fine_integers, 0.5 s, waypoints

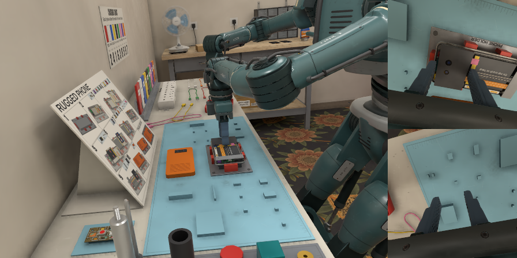R 400 -285 93, 0 0 -100, 0 100 0, 40. L 409 -51 48, 0 0 -100, 0 100 0, 55. Base. Camera 497 817 408, 0 -94 -35, -100 3 -9
40000,-28480,9328,11,-31386,-65,3958,40927,-5139,4799,-17,31407,58,5450,0,0,0

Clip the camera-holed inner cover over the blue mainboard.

39997,-28481,9329,4,-31389,-87,3958,40952,-5131,5118,-23,31405,59,4050,-21,-3,-1
